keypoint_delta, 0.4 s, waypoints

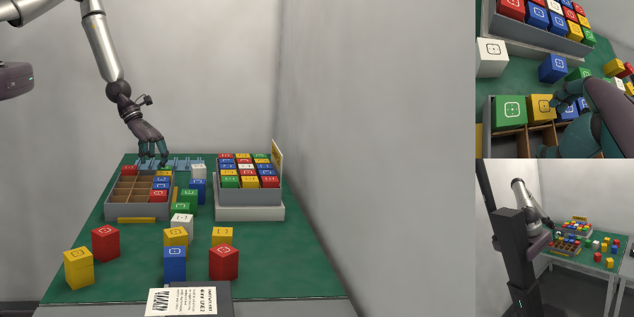R -252 418 1299, -1 100 0, 86 1 -50, 55, tips 15 12 125, 24 81 125, 6 82 125, -10 41 66, -21 39 59. Base. Camera 520, 1 29 96, 100 -3 0

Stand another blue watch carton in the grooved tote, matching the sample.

R566500470526500527477500476t500500500i500499500m500500500r500500500l500500500 B500500500
